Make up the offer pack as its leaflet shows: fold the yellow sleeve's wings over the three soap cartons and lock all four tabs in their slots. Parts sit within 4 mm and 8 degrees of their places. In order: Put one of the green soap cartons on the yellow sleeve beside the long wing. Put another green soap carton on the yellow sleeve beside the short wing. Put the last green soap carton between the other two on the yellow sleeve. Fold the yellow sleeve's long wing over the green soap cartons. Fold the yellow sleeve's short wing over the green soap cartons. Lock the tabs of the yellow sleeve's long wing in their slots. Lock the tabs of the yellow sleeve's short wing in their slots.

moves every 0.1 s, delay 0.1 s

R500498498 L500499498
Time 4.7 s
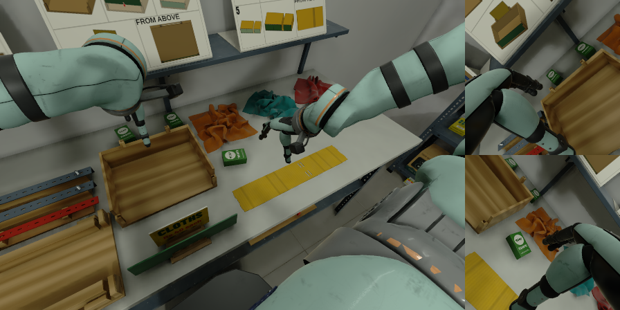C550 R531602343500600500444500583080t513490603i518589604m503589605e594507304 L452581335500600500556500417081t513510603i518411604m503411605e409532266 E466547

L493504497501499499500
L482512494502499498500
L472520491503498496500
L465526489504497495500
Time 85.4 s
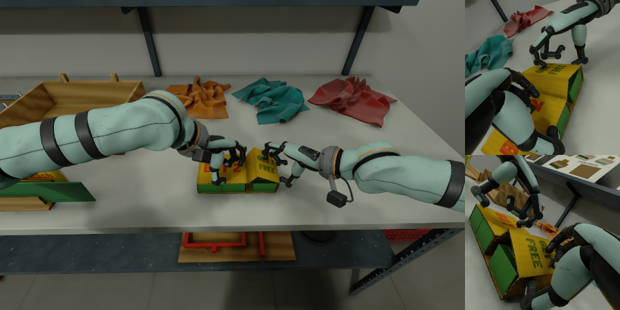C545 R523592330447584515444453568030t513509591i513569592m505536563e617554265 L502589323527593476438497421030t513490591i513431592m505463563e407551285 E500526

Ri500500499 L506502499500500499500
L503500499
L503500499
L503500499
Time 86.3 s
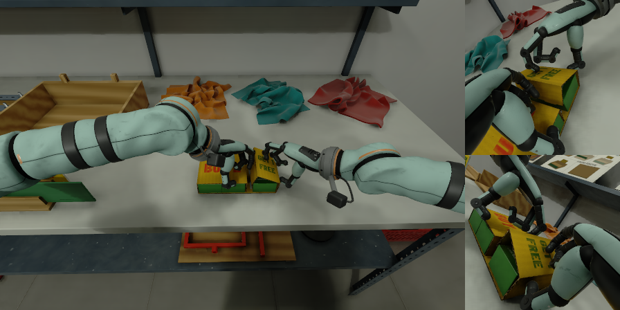C545 R523592330447583515445453569030t513509591i513569591m505536563e617554265 L506591324528593476439498421030t513490591i513431592m505463563e411553287 E500526

L490493498
L483491499502500501500
L477490500504501501500
L477493502508501502500
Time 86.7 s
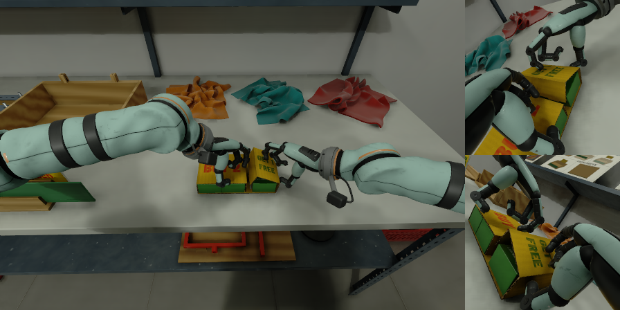C545 R523592330447583515445453569031t513509591i513569591m505536563e617554265 L502589323527594477439499421030t513490591i513431592m505463563e407551286 E500526

L480498504512502503500
L482501505514502504500
L482500505514502504500
L481500505514502504500
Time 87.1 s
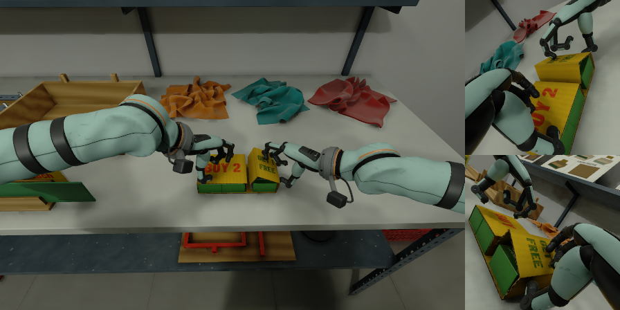C545 R523592330447583515445453569031t513509591i513570591m505536563e617554265 L494588326524597490437507423030t513490591i513431592m505463563e400551282 E500526

Ri500499500 L482500505514501504500
L484501504512501503500
L487502503510501503500
L494506501
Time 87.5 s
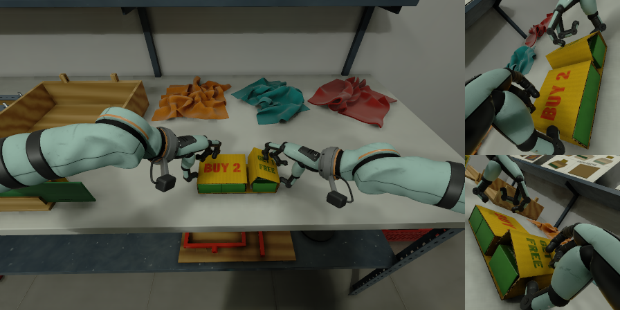C545 R523592330447583515445453569031t513509591i513569591m505536563e617554265 L485589329518598512434521428030t513490591i513431592m505463563e394552277 E500526

L500510500
L503511499
L503508499
R498498498 L502504499
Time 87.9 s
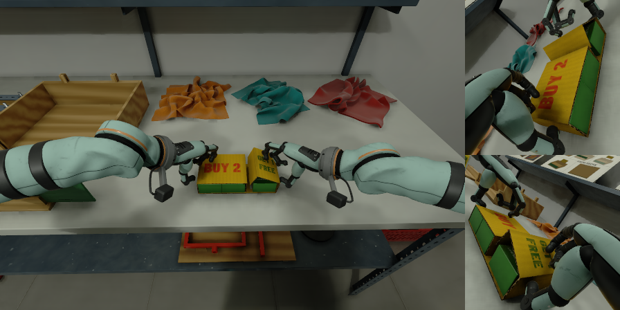C545 R523592330447583515445453569030t513509591i513569591m505536563e617554265 L484593330516597516434523429030t513490591i513431592m505463563e393555276 E500526

R497498499501499499500
R497499499501498497500
R496499499501498496500i500500501
R496500499501498494500t501501500
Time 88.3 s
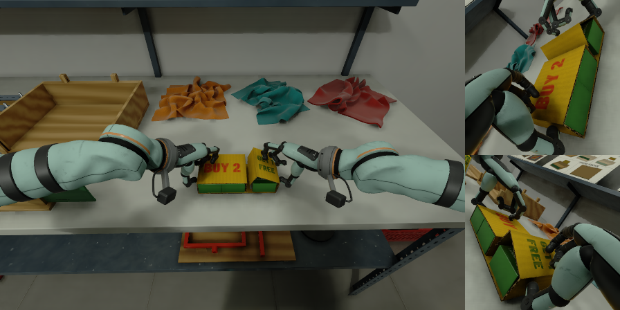C545 R522592330448584515443453567031t512509591i513569591m505536563e617553266 L485594330517597517434523429030t513490591i513431591m505463563e394556277 E500526

R497500500501499493500
R497499500501499492500
R498500499500499492500t501501500i500501500
R498500499500500493500i500501499
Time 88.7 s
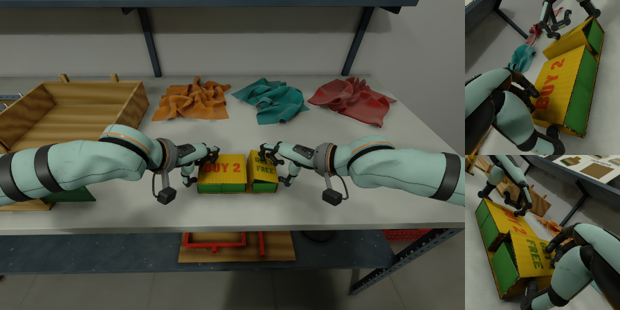C545 R522593330457589515437458565030t512509591i513569592m505536563e615551268 L485594330517597517434523429030t513490591i513431591m505463563e394556277 E500526

R498499499500501494500
R498499499500501495500
R498499499500500496500
hold
